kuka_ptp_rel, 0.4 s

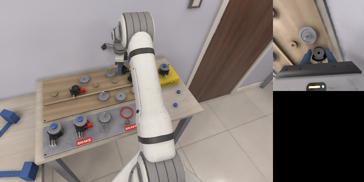R joints 35 52 77 0 51 -77, 593 -368 917, 0 0 -100, 67 -74 0, 48. Torso joints 553. Base. Camera 50 155 1594, 39 -52 -76, -74 -66 6

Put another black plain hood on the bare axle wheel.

PTP_REL {A1 -0.02, A2 0.28, A3 -0.01, A4 -0.01, A5 -0.23, A6 0.03}
GRIP(25.3)
